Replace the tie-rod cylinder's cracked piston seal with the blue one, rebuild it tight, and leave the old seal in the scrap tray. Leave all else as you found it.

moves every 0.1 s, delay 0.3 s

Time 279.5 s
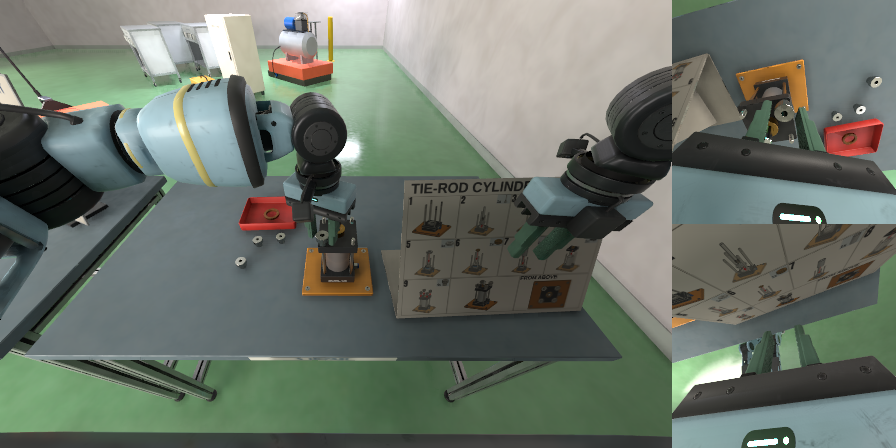C545 R577574301500600500599500490030e633537252 L492584319500600500406500533034e418529295 E500545

L500500500500441499500
L500500500500442499483
L500501500499460500500e501495500
L500500500500484500500
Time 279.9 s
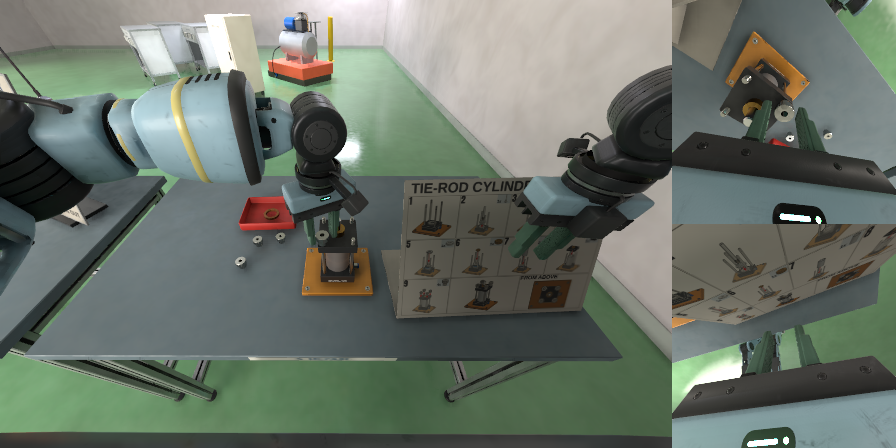C545 R577574301500600500599500490030e633537252 L492584319500600500415500448034e419526295 E500545

hold
L501500501500502500500
L501500501500520500500
L501500501500543500500
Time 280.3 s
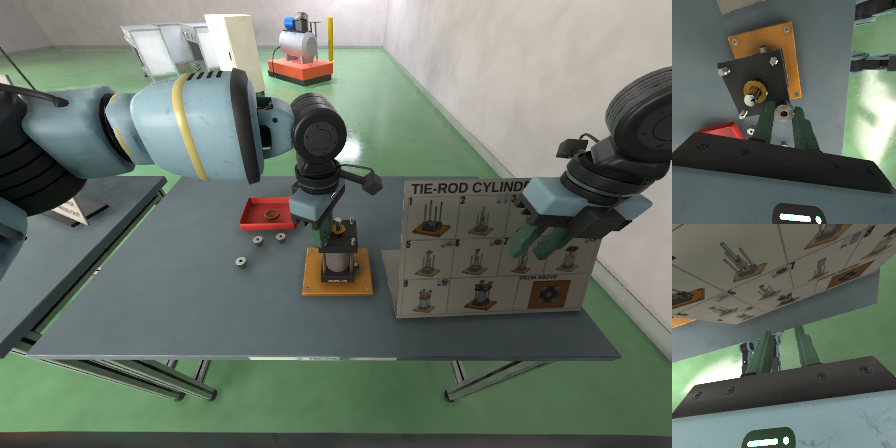C545 R577574301500600500599500490030e633537252 L492584320500600500457500410025e419524294 E500545

L501500501500557500500e498507501
L501500501500560500500
L501500501500560500500
L501500501500560500500e500505501
